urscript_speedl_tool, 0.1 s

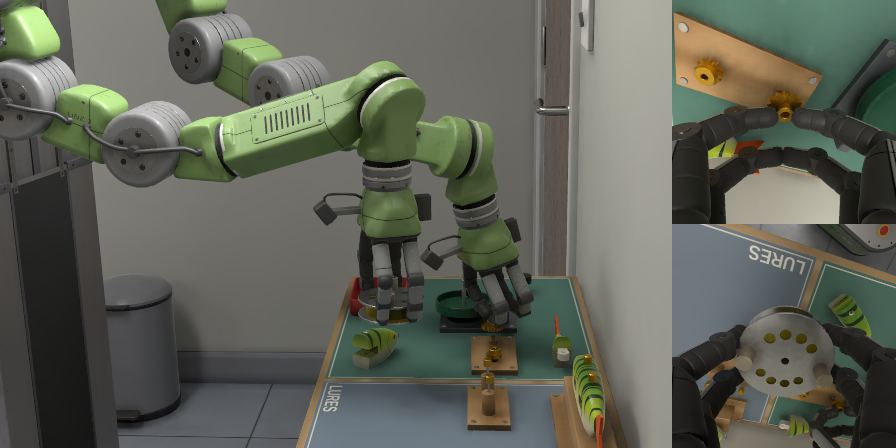R 50 463 1292, 0 100 0, -19 0 98, 58, tips 19 -37 146, 18 37 146, -18 39 146, -18 -37 146. L 212 539 1422, 24 97 7, -26 0 97, 9, tips 19 13 130, 18 -12 130, -18 -7 130, -18 6 130. Base. Camera 1359, -1 27 96, 100 4 0

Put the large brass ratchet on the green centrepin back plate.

speedl(in_tool([0.000, 0.000, 0.000, 0.00, 0.00, 0.00]), a=5) # right
rq_move(167) # right
set_thumb([0.000, 0.000, 0.000]) # right
set_index([0.000, 0.000, 0.000]) # right
set_middle([0.000, 0.000, 0.000]) # right
set_ring([0.000, 0.000, 0.000]) # right
speedl(in_tool([-0.022, 0.184, -0.118, 0.17, -0.03, 0.69]), a=5) # left
rq_move(255) # left
set_thumb([0.000, 0.000, 0.000]) # left
set_index([0.000, 0.016, -0.006]) # left
set_middle([0.000, 0.000, 0.000]) # left
set_ring([0.000, 0.000, 0.000]) # left
set_base([0.000, 0.000, 0.00])
